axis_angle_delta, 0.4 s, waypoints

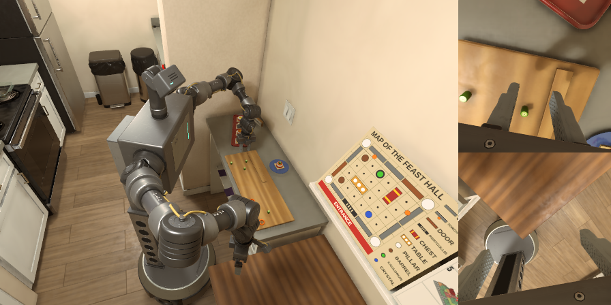R 458 -348 261, 0 0 -100, 0 -100 0, 110. L 371 437 72, 0 0 -100, 89 46 0, 40. Base. Camera 461 -805 1217, -11 72 -69, 98 19 4

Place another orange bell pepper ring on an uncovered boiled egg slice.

right position: 0.0 0.0 0.0; rotation: 0.81 0.04 0.58 0.1
left position: 4.0 -14.3 0.0; rotation: -0.91 0.26 -0.32 0.1
base: 0.0 0.0 0.0
